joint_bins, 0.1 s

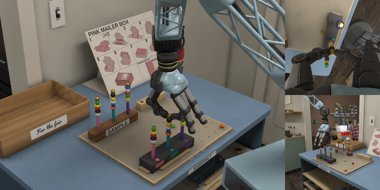R joints -63 43 -58 122 48 48 123, 559 145 168, -7 -4 -100, -86 -51 8, 10, tips 0 -19 157, 30 107 171, 0 14 159, -30 94 176. Torso joints 617. Camera -453 796 919, 77 -42 -49, -47 -88 1

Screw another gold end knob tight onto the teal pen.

128 128 128 128 128 128 129 0 128 128 128 128 128 128 128 128 128 128 128 128 128
